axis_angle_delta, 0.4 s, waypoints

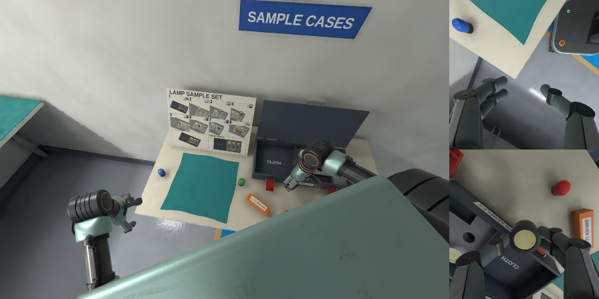R 289 -396 102, 0 -1 -100, -28 96 -1, 44, tips 0 -30 145, 12 29 146, -12 31 146. L 381 248 126, 15 0 -99, -99 0 -15, 53, tips 0 36 146, 12 -35 146, -12 -35 146. Base. Head -20 57. Camera 116 -24 808, 51 -19 -84, -34 -94 0

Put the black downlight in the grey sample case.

right position: 2.6 -14.4 0.6; rotation: 0.82 0.51 -0.24 0.5; gripper: 2.9; thumb: 0.0 1.5 -0.4; index: 0.0 -1.1 -0.2; middle: 0.0 -1.3 -0.3
left position: 0.0 -0.1 0.0; rotation: 0.22 0.97 0.14 0.1; gripper: 5.4; thumb: 0.0 0.0 0.0; index: 0.0 0.0 0.0; middle: 0.0 0.0 0.0
base: 0.0 0.0 0.0
